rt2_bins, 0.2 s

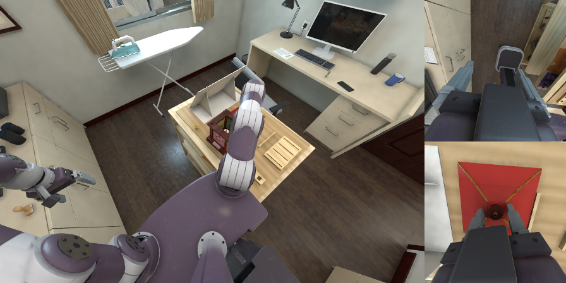R 393 -675 79, 7 -24 -97, -96 -28 0, 52. L 392 290 302, 0 0 -100, 0 -100 0, 94. Base. Head -38 60. Camera -5 -43 851, 39 -31 -87, -61 -79 0

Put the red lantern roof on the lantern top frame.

0 128 128 128 128 128 128 204 128 128 128 128 128 128 0 128 128 128 128 128
